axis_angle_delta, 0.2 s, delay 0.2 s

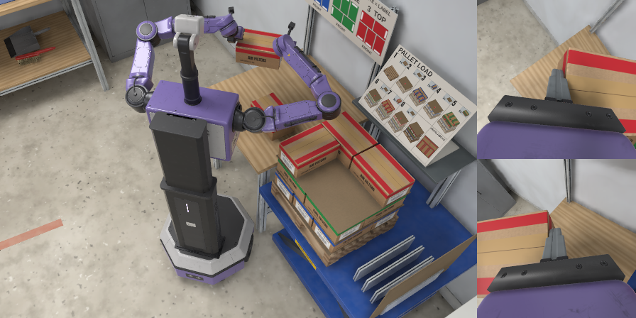R 564 -272 388, 79 6 -62, 5 -100 -4, 0. L 563 -43 387, 61 -6 -79, -4 -100 5, 0. Base. Camera -1067 -502 1705, 57 17 -80, 26 -97 -2

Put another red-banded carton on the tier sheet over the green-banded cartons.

right position: -0.2 0.5 0.1; rotation: 0.22 -0.16 0.96 0.3
left position: -0.3 -0.5 0.2; rotation: -0.07 -0.30 -0.95 0.4; gripper: 0.0
base: -0.5 0.0 0.1
